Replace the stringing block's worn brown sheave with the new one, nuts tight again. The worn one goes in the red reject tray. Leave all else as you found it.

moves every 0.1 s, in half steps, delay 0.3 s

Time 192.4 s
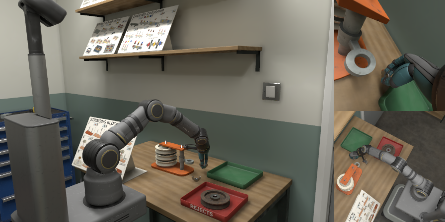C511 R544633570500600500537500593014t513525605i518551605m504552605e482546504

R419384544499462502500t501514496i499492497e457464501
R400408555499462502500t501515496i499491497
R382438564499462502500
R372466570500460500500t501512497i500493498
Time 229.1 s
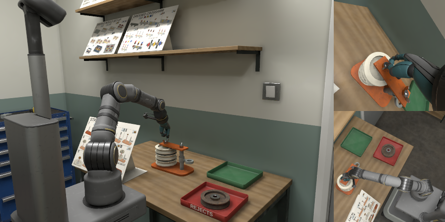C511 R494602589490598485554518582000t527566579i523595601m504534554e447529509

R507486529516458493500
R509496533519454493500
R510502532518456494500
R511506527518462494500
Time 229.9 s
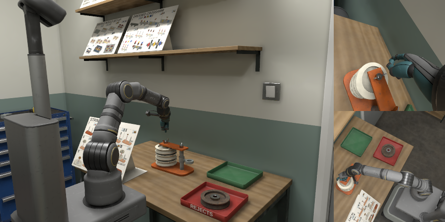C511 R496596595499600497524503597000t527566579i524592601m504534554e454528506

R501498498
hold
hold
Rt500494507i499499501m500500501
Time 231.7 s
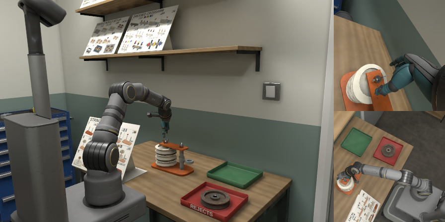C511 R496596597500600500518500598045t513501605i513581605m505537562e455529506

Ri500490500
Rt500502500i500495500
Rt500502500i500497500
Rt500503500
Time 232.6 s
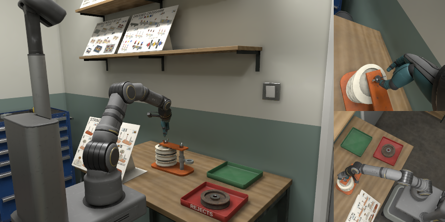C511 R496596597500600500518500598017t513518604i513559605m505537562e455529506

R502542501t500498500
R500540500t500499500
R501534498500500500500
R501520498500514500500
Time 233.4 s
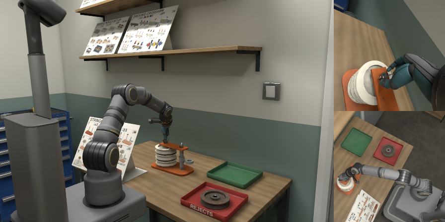C511 R496605597500600499513501599017t513519605i513560605m505537562e457531508

R501498498501552498500
R501498498501552498500
R500498500500552500500
R500498500500554500500
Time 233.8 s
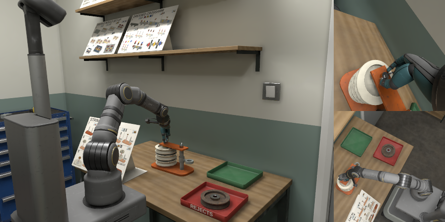C511 R496605597499600499536501593017t513519605i513560605m505537562e451531509

R500498500500554500500
R501498498501554498500t504501500
R501498498501552498500t505501500i499499501
R501498498501546498500t506501500
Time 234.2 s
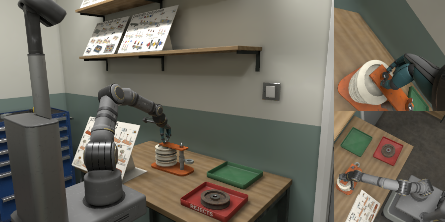C511 R496606597499600500560501580017t510518605i513560605m505537562e442533512

R500496500501536498500t507501500i498499500
R501498498498526499500t508501500
R501498498498518499500t509501500
R501498498500514500500t510502500
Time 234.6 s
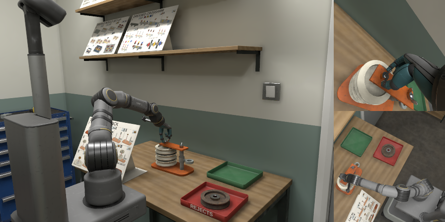C511 R496605597499600500579500561017t508518604i514560606m505537562e434537516

R501498498500512500500t511502500i498499500
Rt511502500
Rt512502500i497498499
Rt513502500
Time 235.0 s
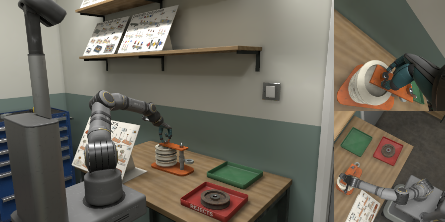C511 R496605597500600500585500552017t509518604i513560606m505537562e432540518

Rt514503500
hold
Rt515503499
R501498498500506500500t516504499
R501498498500518500500t517504499
R501498498500532500500t518504499
R500498497500532500500
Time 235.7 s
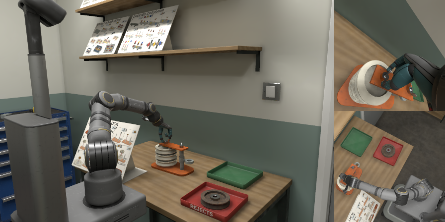C511 R496605597500600500587500550017t508518604i513560605m505537562e431541518

Rt520505499
Rt522505499i496499499
Rt523505499
Rt524505499
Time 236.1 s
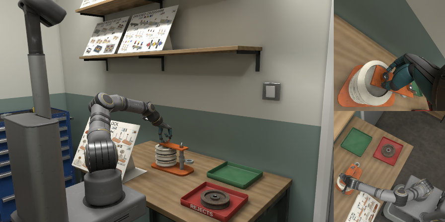C511 R496605597500600500590500544018t508518604i514559605m505537562e430543520

Rt512505500i498498500
R503498497t508508499i499494499m500500498
Rt508512498i500489498m500500497
R503498497500510500500t507511499i499490498
R503498497500518500500t508509499i499492498m500500497
R503498497500520500500t509506500i499494499m500500497
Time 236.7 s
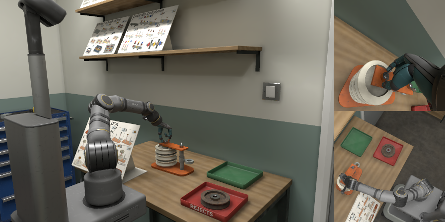C511 R496605597500600500592500539017t506519604i514560605m505537562e430544520

Rt509504500i498496499
Rt510503500i498497499m500500498
Rt511503501i498498500
Rt511502501m500500501
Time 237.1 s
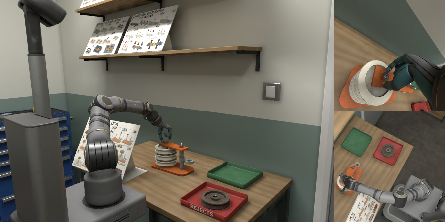C511 R496605597500600501594500534015t503520603i515559605m505537558e429545521

Rt511504501i498497499
Rt511503501m500500502
R503498497500496500500t510503501i499498499
R503498497500482500500t510500501i499501500m500500503
R503498497500466500500t509497501i498504500m500500504e504476485
R503496497500456500500t509497501i498505500m500500504
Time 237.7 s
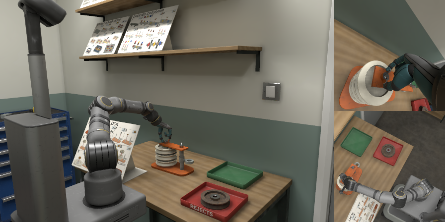C511 R496605597500600501595500531016t502519603i516559606m505537557e429546521

R501494498500452500500t510497501i498505500
R501490498500450500500t509497500i498505500
R501482498500456500500t508498500i497503500
R500468500
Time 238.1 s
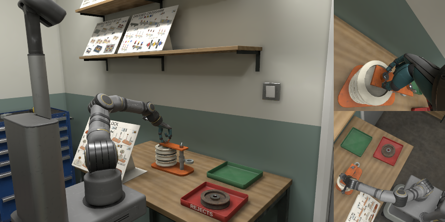C511 R496605597500600500590500544019t507517604i515560605m505537561e430543519

R499450492502486507500t505500500i499499500
R498434475503496518500
R497430448506500534500t499502500
R491440420508500543500t497501500
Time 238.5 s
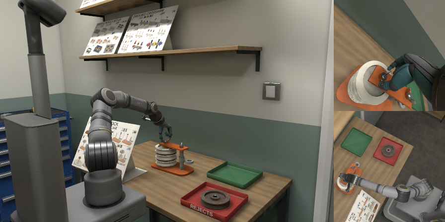C511 R496604597500600500578500563025t513513604i513565605m505537562e434537515

R488454399509500552500t496501500
R482468387509500555500
R481474383509500555500
R477478380509502555500
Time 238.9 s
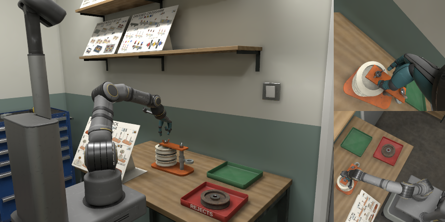C511 R495594591487599503575508565023t516514604i512564605m505537562e438529508

R469480384509500555500
R459484390509502555500
R441492412511500556500
R421502442511500556500
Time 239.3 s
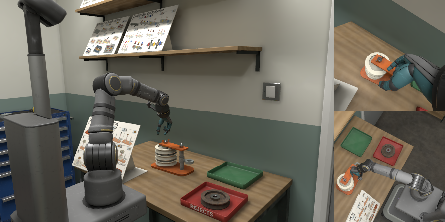C511 R491589574461592508571525566023t513515604i512564605m505537562e444519493

R411512476509500552500
R409516503505500544500
R422516516503500531500
R441512518
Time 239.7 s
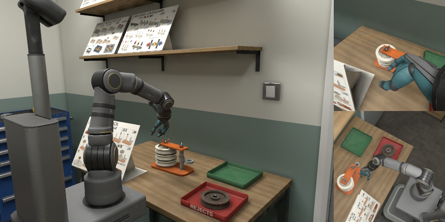C511 R483587560437576513562540568023t513515604i512564605m505537562e447515481

R460510514
R478504508502500504500
hold
hold
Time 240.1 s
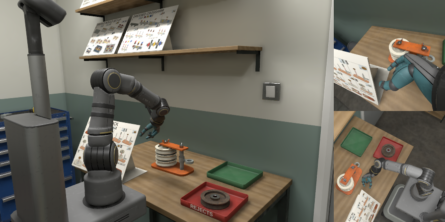C511 R469589561424563515554549569023t513515604i512564605m505537562e446515480

R500500500
hold
hold
R493506502t500504500i501495500
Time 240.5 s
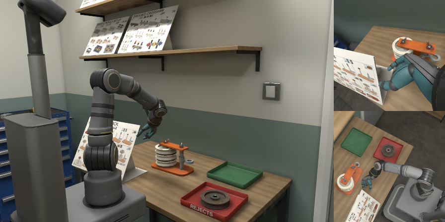C511 R467589562423561516553549569023t513515604i512564605m505537562e446515480

R483514504
R467526509t500504500i500495500
R455534510500502500500t500504500i500496500
R451536512t500504500
R454534511i500496499
R462528508t501512497i502487496m500500498
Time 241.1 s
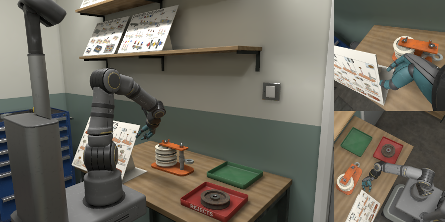C511 R465591562422561516553549569018t513518604i513560605m505537562e446515480

R474520507t500501500i500498500m499500500
R485512503t500508498i501493498m500500499
R493506502t499495501i499507502m500500501
Ri499505501
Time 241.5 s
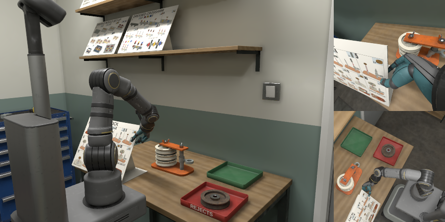C511 R458596564423561516553549569012t513522604i513556605m505537562e445515481

hold
hold
hold
Rt500505500i500496500
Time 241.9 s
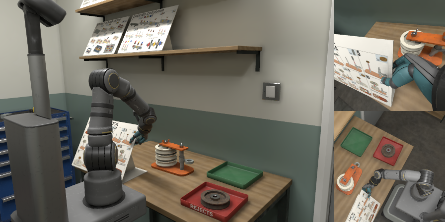C511 R455598565423561516554549568008t513525604i513554605m505537562e444515481

hold
Ri500496500
Rt500503500i500496500
Rt500503500i500496500
Ri500496500
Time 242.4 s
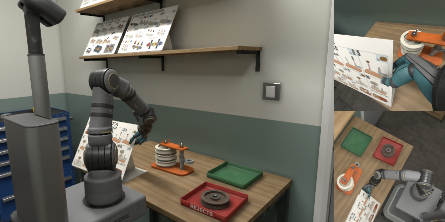C511 R455598565423561516554549568006t513526604i513553605m505537562e444515481

Rt500503500i501495500
Rt500498500i501495500
Ri501495500
Rt500498500i500495500
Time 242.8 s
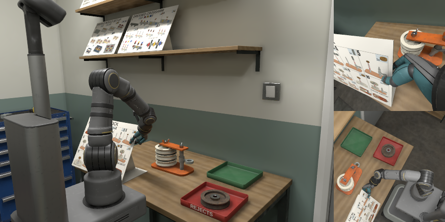C511 R455598565423561516554549568002t513528604i513549605m505537562e444515481

Rt500506499i500495498
Rt501516495i502488494m500500498
Rt500504500i500499500m500500501
Rt500505498i501493497m500500499
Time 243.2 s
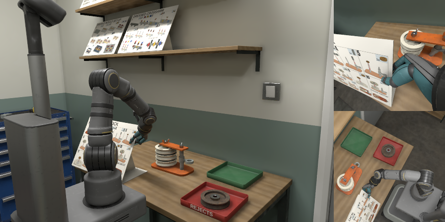C511 R455598565423561516554549568001t513527604i514544606m505537562e444515481

Rt501513495i503483492m500500498
Rt503521491i506475486
R504498495t503523490i505478487m500500497
R510498491t503524490i505478487m500500497
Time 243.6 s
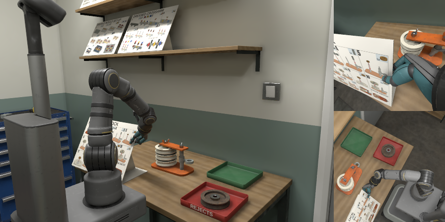C511 R455598565423561516554549568000t513530604i514541605m505537562e444515481

R520498483
R530498476500502500500m500500497
R541498466
R553498455
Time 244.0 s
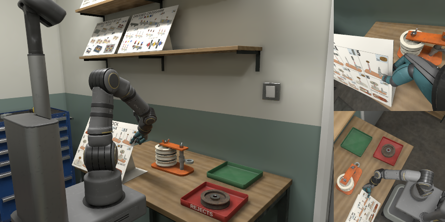C511 R455598564423561516554549568000t513530604i515539604m505537558e445515481

R562500445500504500500m500500498
R571500437
R577500432500504500500
R583498428500504500500m500501498
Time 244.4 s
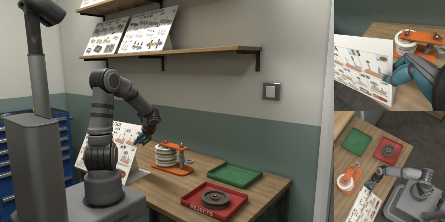C511 R461598559423561517554549568000t513530604i515539604m505537556e445514479

R585498425500504500500
R587498424500504500500
R585500425e513504516
R585500425499504502500e516506524
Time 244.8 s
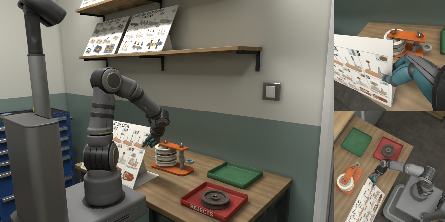C511 R473598549423561519556549567000t513530604i515539604m505537554e447514477

R585500425e520508529
R585498425500504500500e526510532
R584498424500504500500e530514536
R583498426500504500500
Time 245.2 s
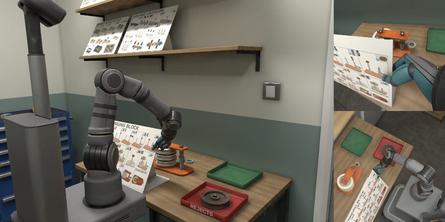C511 R486598538424561521557549565000t513530604i515539604m505538553e450515478

R580500429500504500500
R575500435
R566500443500502500500
R555500452500502500500
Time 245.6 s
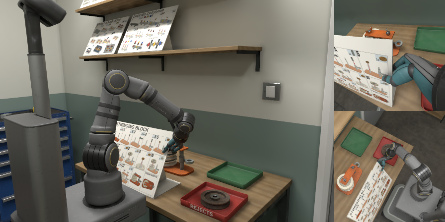C511 R498598526424561522559549564000t513530604i515539604m505538553e454516483

R543500460
R533498470500502500500
R522498479
hold
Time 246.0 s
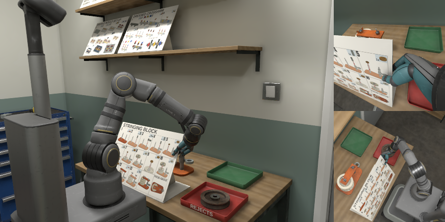C511 R508598518424561523560549563000t513530604i515539604m505538553e460520487

hold
hold
hold
Rt503518493i504483492
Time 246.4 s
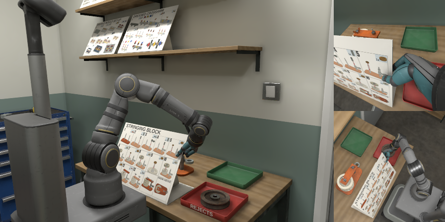C511 R511598515425561524560549563000t513530604i515539604m505538553e463521488

Rt501506498i501494498
Rt500499500i500500499
Rt500498500i500501500
Rt500498500i500501500
Rt500498500i500501500
Rt500495500i499507500m500500501
Rt500490500i498517499m500499505
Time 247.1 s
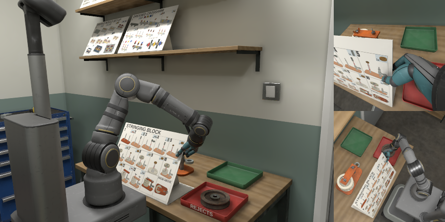C511 R512598515425561524560549563000t512528604i514542605m505538553e463521488

Rt500485500i498521500m500499504
Rt500482500i499522500m500499506
Rt500481500i500519501m500500504
Rt500481500i500518500m500500505
Rt500488500
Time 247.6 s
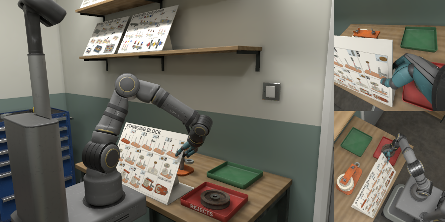C511 R512598515425561524560549563014t512520604i513555605m505537556e463521488

Rt500495500i500507500
hold
hold
hold
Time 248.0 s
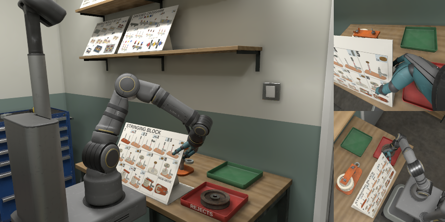C511 R512598515425561524560549563046t512498605i512578605m505537561e463521488

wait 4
R509494495
R520486491
R538474482
R554460475498500499500
R571440465497498487500
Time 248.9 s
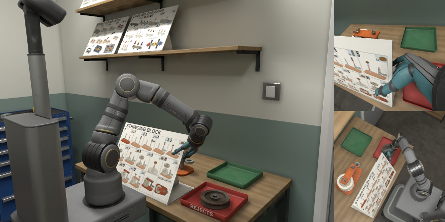C511 R512598514425561524560549563048t512498605i512580605m505537562e463521488

R581424458495494478500
R578408456494492466500e506498487
R570400457492492462500e496492483
R553404461494492464500e488488483
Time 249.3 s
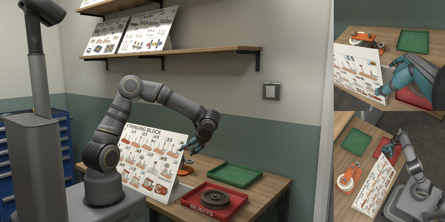C511 R520592510426563523561548563048t512498605i512580605m505537562e467523489

R541412469494494469500
R528432476495494475500
R521450484496496483500
R512470489
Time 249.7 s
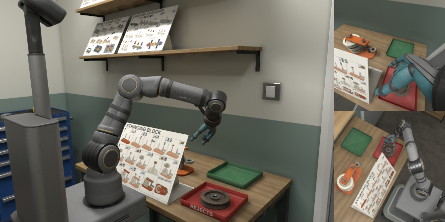C511 R531578504439577518567538564048t512498605i512580605m505537562e467522486

hold
R504494498500500497500
hold
hold
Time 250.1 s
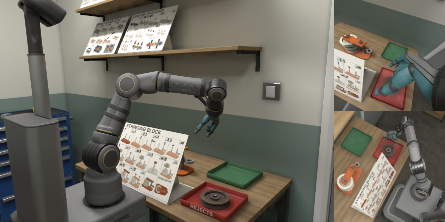C511 R534570501445582515568534565048t512498605i512580605m505537562e466521484

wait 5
R500500503
hold
hold
R500500500
hold
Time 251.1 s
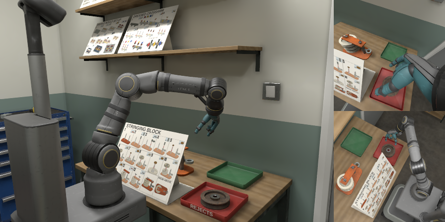C511 R535570501446583515569533565048t512498605i512580605m505537562e466521484

hold
hold
hold
hold
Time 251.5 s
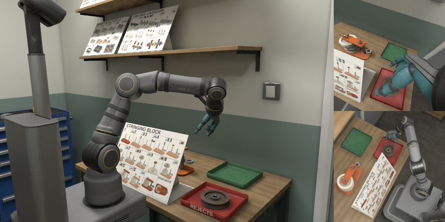C511 R535570501446583515569533565048t512498605i512580605m505537562e466521484

hold
hold
hold
hold
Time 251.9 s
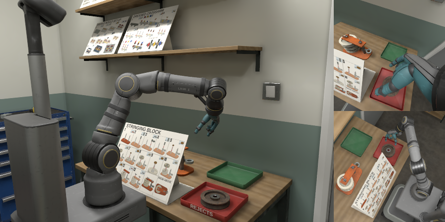C511 R535570501446583515569533565048t512498605i512580605m505537562e466521484

done
